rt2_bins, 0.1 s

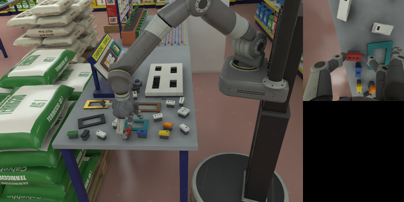R 515 413 41, 0 3 -100, 9 -100 -3, 39, tips 0 -32 175, 30 114 166, 0 30 178, -30 114 166. Base. Camera 57 1186 773, 33 -77 -55, -94 -35 -7

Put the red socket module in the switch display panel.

0 128 120 140 128 128 135 215 128 128 128 128 127 129 128 128 128 128 127 129 128 128 128
